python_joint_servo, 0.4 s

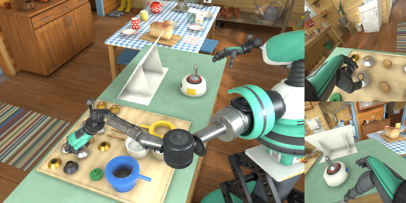R joints 67 37 -40 84 -84 63 -162, 612 -72 139, -28 71 -65, 92 39 4, 96, tips 15 -12 123, 21 106 124, 4 106 125, -13 107 122, -28 104 102. L joints 101 109 -93 79 59 -61 77, 317 808 65, 20 2 -98, 8 -100 0, 40, tips 15 -19 124, 24 -74 126, 7 -74 125, -10 -40 66, -22 -39 59. Torso joints 170. Base. Camera -422 748 858, 73 -27 -63, -35 -94 0
right.servo_j([1.163, 0.650, -0.690, 1.457, -1.472, 1.096, -2.819])
right.gripper.move(0.096)
right.move_thumb(0.015, -0.012, 0.123)
right.move_index(0.021, 0.106, 0.124)
right.move_middle(0.004, 0.106, 0.125)
right.move_ring(-0.013, 0.107, 0.122)
right.move_little(-0.028, 0.104, 0.102)
left.servo_j([1.763, 1.906, -1.631, 1.371, 1.038, -1.073, 1.349])
left.gripper.move(0.040)
left.move_thumb(0.015, -0.019, 0.124)
left.move_index(0.024, -0.074, 0.126)
left.move_middle(0.007, -0.074, 0.125)
left.move_ring(-0.010, -0.040, 0.066)
left.move_little(-0.022, -0.039, 0.059)
torso.move(0.170)
base.move(0.000, 0.000, 0.000)

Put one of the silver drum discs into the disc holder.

left.gripper.move(0.057)
left.move_thumb(0.015, 0.003, 0.125)
left.move_index(0.019, -0.098, 0.126)
left.move_middle(0.005, -0.048, 0.095)
left.move_little(-0.021, -0.039, 0.059)
